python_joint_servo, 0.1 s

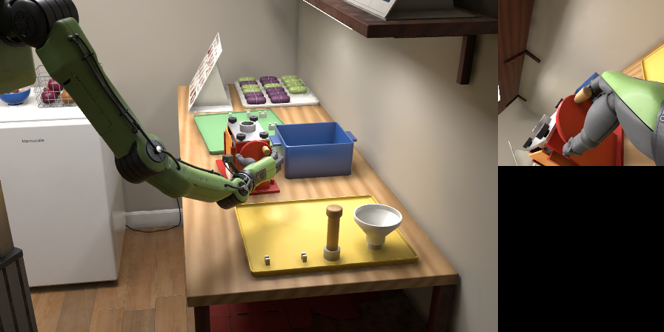R joints 1 32 53 37 119, 537 -419 152, 80 60 -2, 60 -80 6, 88, tips 15 -3 124, 21 99 125, 4 101 125, -13 97 122. Torso joints 898. Base. Camera -787 -1038 763, 82 40 -40, 43 -90 -1
arm.servo_j([0.021, 0.561, 0.929, 0.638, 2.074])
arm.gripper.move(0.088)
arm.move_thumb(0.015, -0.003, 0.124)
arm.move_index(0.021, 0.099, 0.125)
arm.move_middle(0.004, 0.101, 0.125)
arm.move_ring(-0.013, 0.097, 0.122)
torso.move(0.898)
base.move(0.000, 0.000, 0.000)

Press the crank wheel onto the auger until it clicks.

arm.servo_j([-0.002, 0.576, 0.958, 0.613, 2.109])
arm.gripper.move(0.073)
arm.move_thumb(0.016, 0.028, 0.124)
arm.move_index(0.020, 0.081, 0.127)
arm.move_middle(0.004, 0.092, 0.126)
arm.move_ring(-0.012, 0.091, 0.123)
